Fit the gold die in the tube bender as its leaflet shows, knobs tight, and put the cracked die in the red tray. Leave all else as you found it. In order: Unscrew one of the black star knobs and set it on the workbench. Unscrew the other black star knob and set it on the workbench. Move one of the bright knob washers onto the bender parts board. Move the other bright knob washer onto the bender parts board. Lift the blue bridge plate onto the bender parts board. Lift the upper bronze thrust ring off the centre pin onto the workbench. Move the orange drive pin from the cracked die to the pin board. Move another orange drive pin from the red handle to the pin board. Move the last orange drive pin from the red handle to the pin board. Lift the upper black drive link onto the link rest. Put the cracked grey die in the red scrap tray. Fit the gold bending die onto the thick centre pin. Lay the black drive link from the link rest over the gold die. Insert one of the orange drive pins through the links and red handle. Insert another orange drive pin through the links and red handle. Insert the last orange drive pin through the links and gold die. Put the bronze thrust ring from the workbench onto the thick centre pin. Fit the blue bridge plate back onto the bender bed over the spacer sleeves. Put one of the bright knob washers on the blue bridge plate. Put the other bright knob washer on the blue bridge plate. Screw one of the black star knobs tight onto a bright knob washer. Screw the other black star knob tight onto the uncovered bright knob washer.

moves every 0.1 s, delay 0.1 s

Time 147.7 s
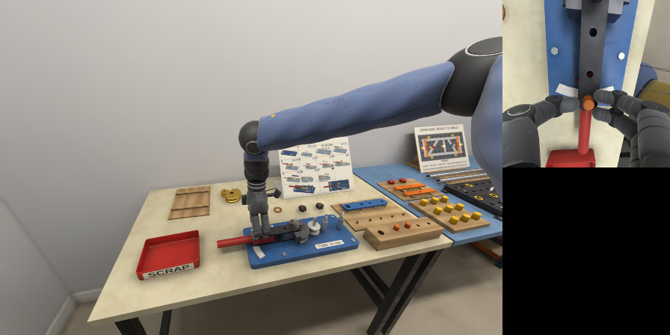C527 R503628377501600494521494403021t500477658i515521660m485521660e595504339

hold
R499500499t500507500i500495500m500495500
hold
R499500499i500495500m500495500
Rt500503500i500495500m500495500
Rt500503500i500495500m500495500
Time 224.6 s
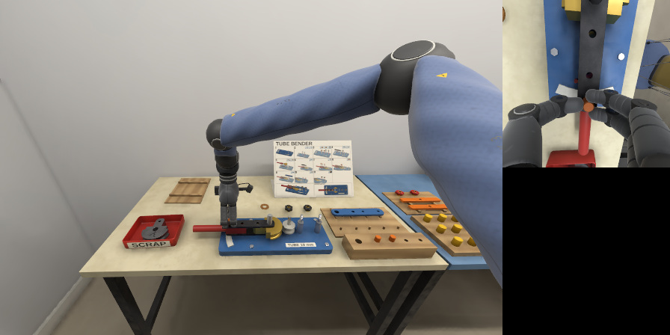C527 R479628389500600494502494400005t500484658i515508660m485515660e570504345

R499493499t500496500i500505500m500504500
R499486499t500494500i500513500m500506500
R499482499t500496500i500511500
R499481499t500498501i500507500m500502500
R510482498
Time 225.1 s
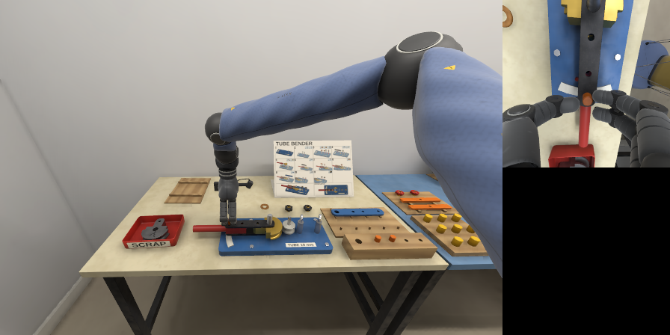C527 R479623389500600494502494400020t500478658i515520660m485522660e570502343

R525484497m500499500
R545486495
R561489493e552490484
R570493491e558491480
R571495491e557494478
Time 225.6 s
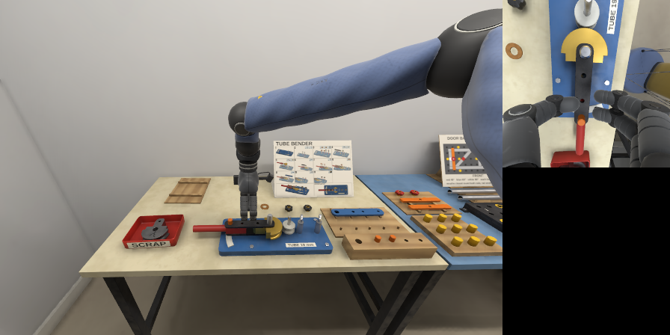C527 R500616387500600495502495400021t500478659i515521660m485521660e586496337

R570496492e556497477
R569497492e553498475
R569499492e551499474
R570499491e549500472
R570499492e547501471
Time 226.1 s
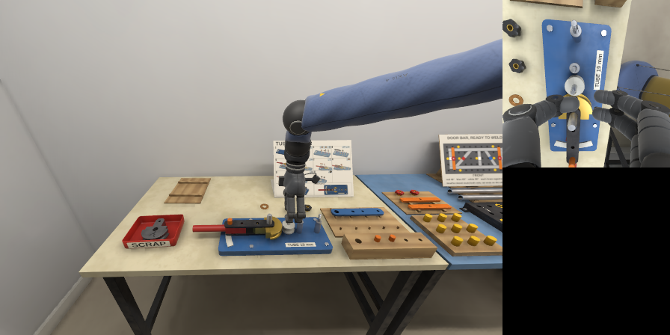C527 R537615383499600495502495400021t500478659i515521660m485521660e616493324

R570501492e544503470
R570502492e542504469
R569502491e540505468
R569502492e538506468
R569504492e535507469
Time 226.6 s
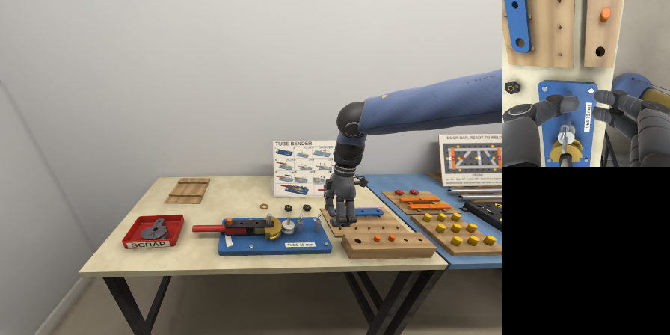C527 R574616379499600494502494400021t500478659i515521660m485521660e640494307

R570505492e532508470
R570506492e531510470
R567509492e527512474
R562512492e524513477
R547514494
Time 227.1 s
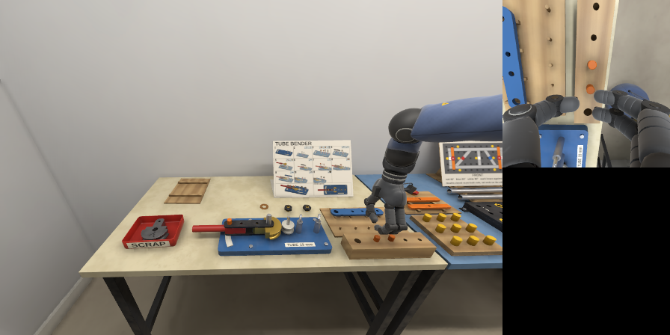C527 R611621376499600494502494400021t500478659i515521660m485521660e658498290

R530514496500500499500
R514510499
hold
hold
hold
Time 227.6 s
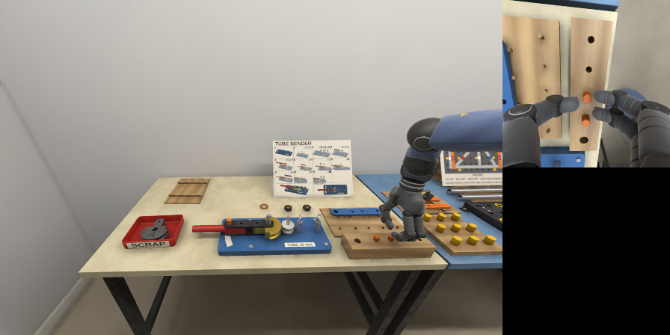C527 R623627374499600494502494400021t500478659i515521660m485521660e664503285

hold
hold
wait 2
R498498499
R497498499
hold
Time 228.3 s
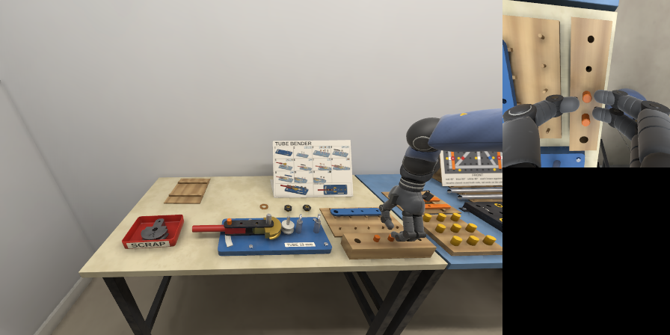C527 R623626374500600494502494400021t500478659i515521660m485521660e663503285

hold
hold
R498504499
R497509499
R497511499
R498509499
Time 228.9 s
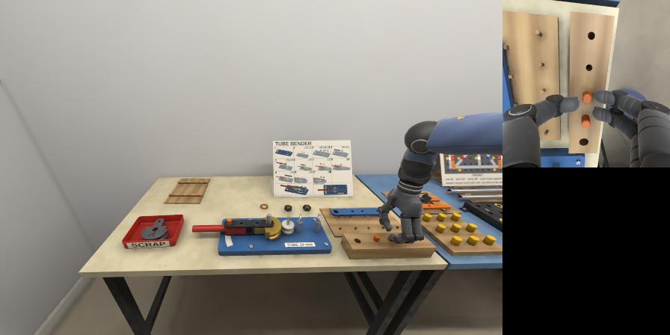C527 R622629374500600494502494400021t500478659i515521660m485521660e664504286

R499509499
R499508499
R499505499
hold
hold
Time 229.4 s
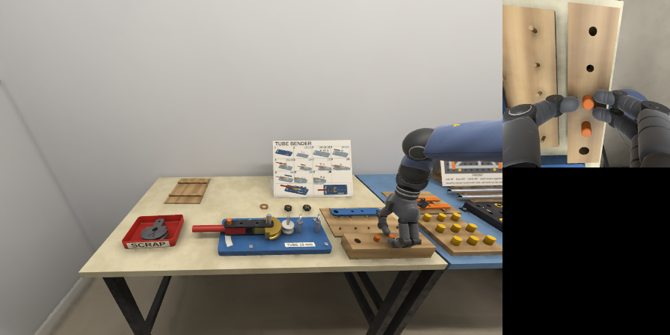C527 R622634374500600494502494400021t500478659i515521660m485521660e664507287

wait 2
R500498500t500504500i500496500m500496500
R501499500t500505500i500495500m500495500
Rm500495500
Rt500504500i500495500m500495500
Rt500503500i500495500m500495500
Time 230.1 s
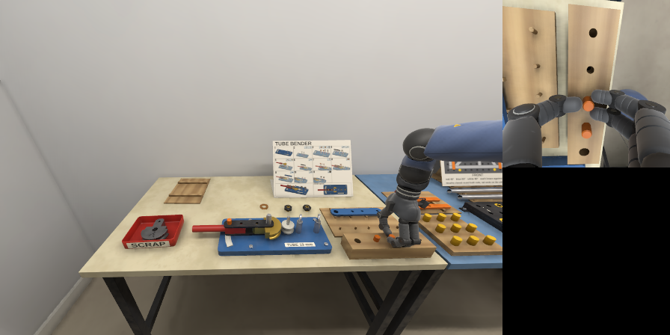C527 R622634374500600494502494400011t500482659i515516660m485516660e664507287

Rt500503500i500495500m500495500
Rt500498500i500495501m500501500
Rt500501499i500500499m500499499
Rt500503497i500499498m500498498
R499496499m500497498
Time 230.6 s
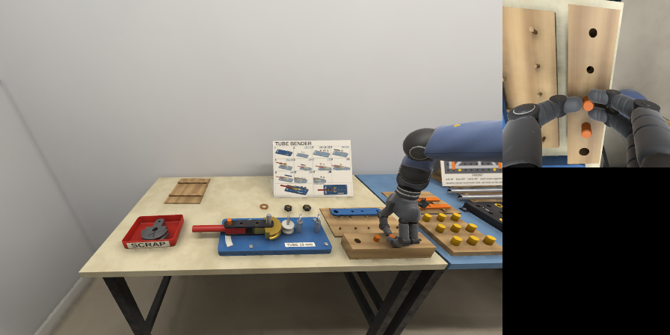C527 R622634374500600494502494400007t500483659i515512660m485514660e664507287

R499484499t500503498i500499499e496492499
R498470500t500503499m500497499
R498461500i500498499
R496460499
R484463501t500504498i500497499m500496498
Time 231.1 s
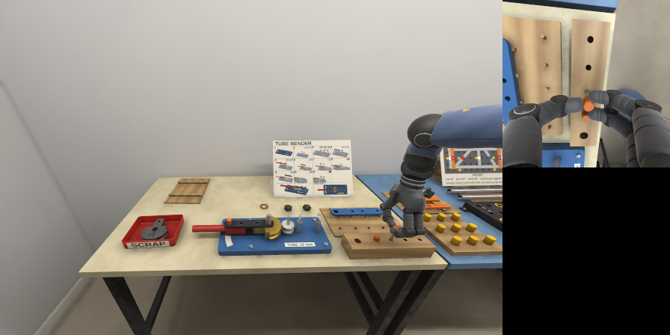C527 R622622374500600494502494400006t500485658i515513659m485513660e663501284

R467467503e482482511
R448472506e475482520
R435476507i500497499e472484526
R429482508e470489530
R428485507e468491532
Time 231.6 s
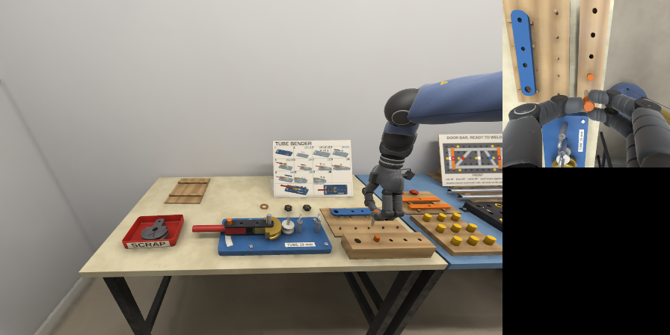C527 R599607377500600494502494400005t500485658i515512659m485513660e654492289

R428488507e466493532
R427489508e464494533
R426492508e462496533
R426493508e460498533
R427495508e458500533
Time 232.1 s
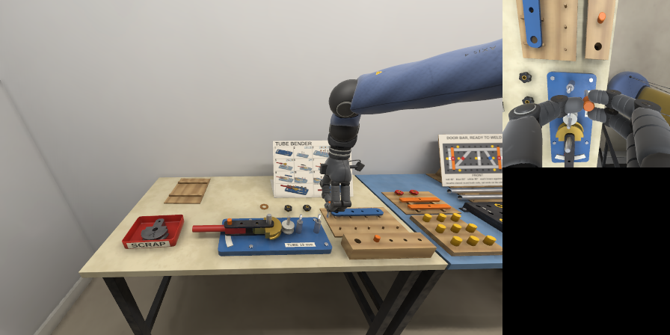C527 R561602381501600494502494400005t500485658i515512659m485513660e634486306

R427496507e456501533
R427498507e454503532
R427500508e452505531
R427503508e449507530
R427505508e447509529
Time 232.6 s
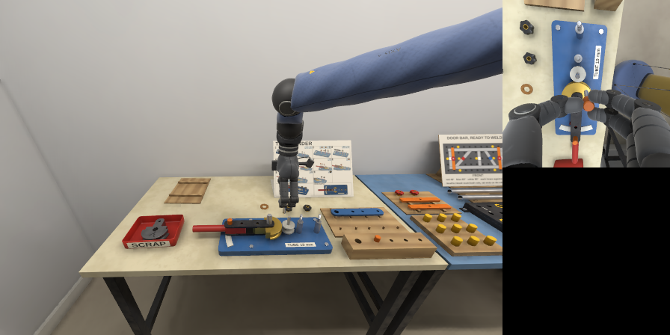C527 R524602385501600493502493400005t500485658i515512659m485513660e609485322

R428511507e447513528
R433517506e449517527
R449524505e461520523
R467527503
R485520501
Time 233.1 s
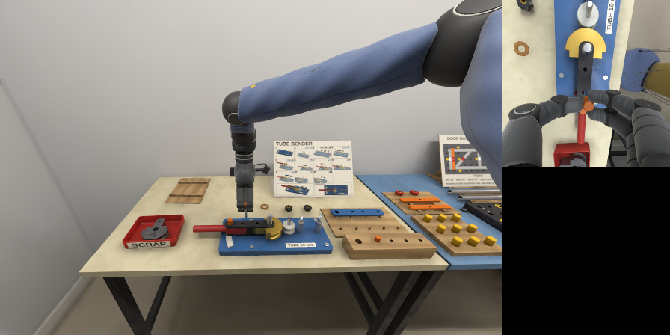C527 R492611388501600493502493400005t500485658i515512659m485513660e582491336

R496509499
R500502499
hold
hold
hold
hold
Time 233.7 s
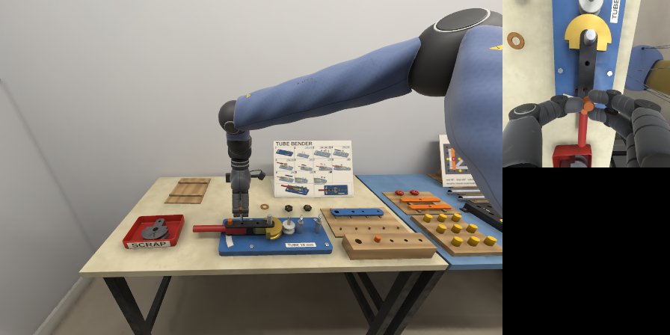C527 R489615389500600494502494400005t500485658i515512659m485513660e579495339

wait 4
R500499499
Rt500504499i500496498m500496499
hold
hold
hold
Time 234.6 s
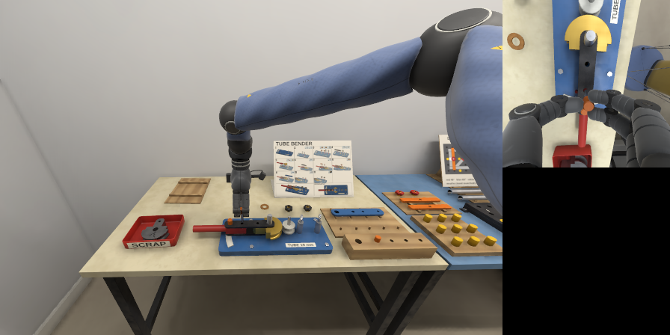C527 R490615389500600494502494400005t500485659i515512659m485513660e579495339

R499500500
R499501500
R500503500
R499504500
R499504500
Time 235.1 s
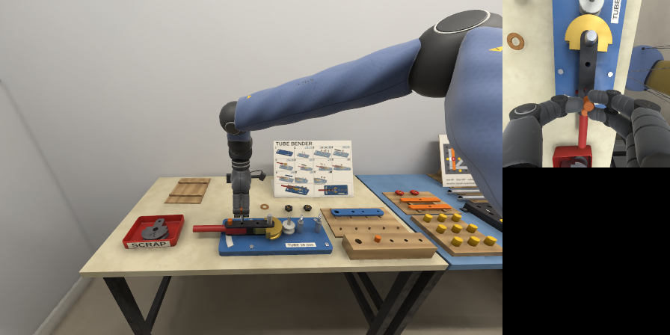C527 R490616389500600494502494400005t500485659i515512659m485513660e580496339

R499504499
R499505499
R499505499
R499505499
R499505499
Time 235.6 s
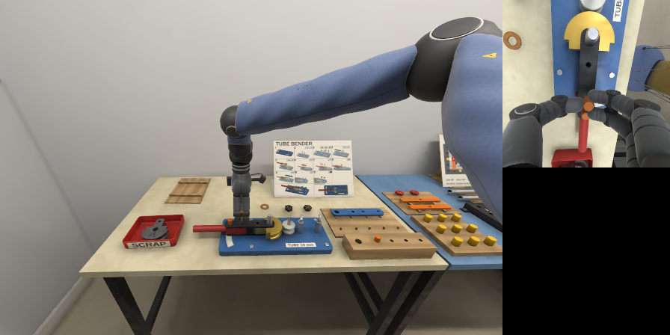C527 R490619389500600494502494400005t500485659i515512659m485513660e580498340

R499505499
R499505499
R499505499
R499505500
R499504500
